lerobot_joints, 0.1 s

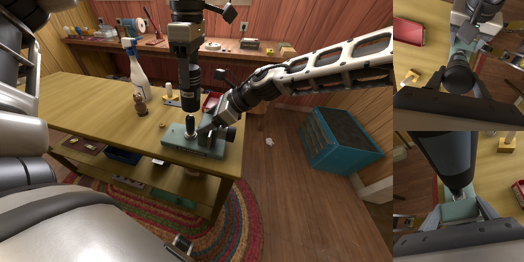R joints 119 -3 -131 84 0 31 -74, 417 164 1011, -11 67 -73, 99 16 0, 79. L joints 128 46 -107 98 118 -98 -30, 422 215 1146, 0 0 -100, -99 -17 1, 60. Torso joints 421. Base. Head 27 45. Camera 112 37 1296, 63 32 -70, 45 -89 0
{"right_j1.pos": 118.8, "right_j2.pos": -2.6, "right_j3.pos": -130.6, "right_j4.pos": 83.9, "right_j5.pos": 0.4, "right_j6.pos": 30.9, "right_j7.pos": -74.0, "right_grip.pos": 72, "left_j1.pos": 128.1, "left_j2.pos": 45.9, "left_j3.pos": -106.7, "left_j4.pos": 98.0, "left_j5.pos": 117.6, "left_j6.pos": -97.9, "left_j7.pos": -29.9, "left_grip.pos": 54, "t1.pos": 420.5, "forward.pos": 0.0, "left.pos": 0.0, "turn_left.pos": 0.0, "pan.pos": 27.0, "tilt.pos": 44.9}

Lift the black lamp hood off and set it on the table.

{"right_j1.pos": 118.8, "right_j2.pos": -2.7, "right_j3.pos": -130.5, "right_j4.pos": 83.7, "right_j5.pos": 0.4, "right_j6.pos": 31.0, "right_j7.pos": -74.0, "right_grip.pos": 65, "left_j1.pos": 123.8, "left_j2.pos": 42.3, "left_j3.pos": -106.8, "left_j4.pos": 89.0, "left_j5.pos": 114.7, "left_j6.pos": -97.3, "left_j7.pos": -35.4, "left_grip.pos": 50, "t1.pos": 420.5, "forward.pos": 0.1, "left.pos": 0.0, "turn_left.pos": 0.0, "pan.pos": 27.0, "tilt.pos": 44.7}
